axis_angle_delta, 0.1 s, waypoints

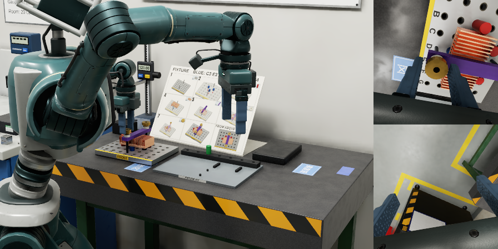R 411 -304 323, 0 0 -100, 0 100 0, 110. L 227 411 110, 0 0 -100, 64 77 0, 36. Base. Camera 88 -1490 659, 17 95 -27, 98 -18 0

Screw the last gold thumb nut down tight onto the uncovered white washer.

right position: 0.0 0.0 0.0
left position: 0.0 0.0 0.0; rotation: -0.01 0.00 -1.00 37.8; gripper: 2.1
base: 0.0 0.0 0.0
